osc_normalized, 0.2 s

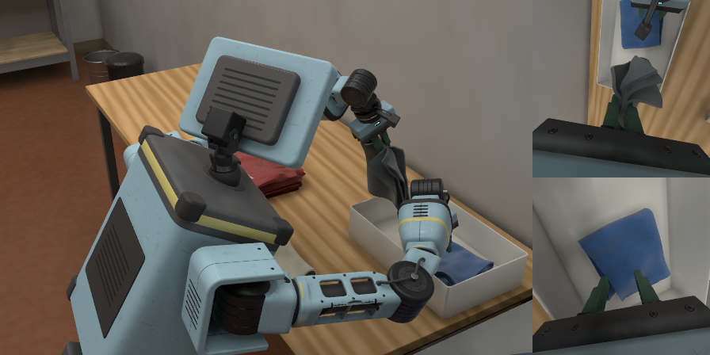R 669 -58 77, 31 3 -95, 95 9 31, 45. L 613 142 287, 43 1 -90, -90 -2 -43, 10. Base. Camera -221 -1114 1085, 32 80 -51, 92 -38 -2

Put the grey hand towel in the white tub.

[-0.005, 0.000, 0.031, -0.008, 0.016, -0.005, 0.19, 0.000, 0.000, 0.000, 0.000, 0.000, 0.000, 0.99, 0.000, 0.000, 0.000]
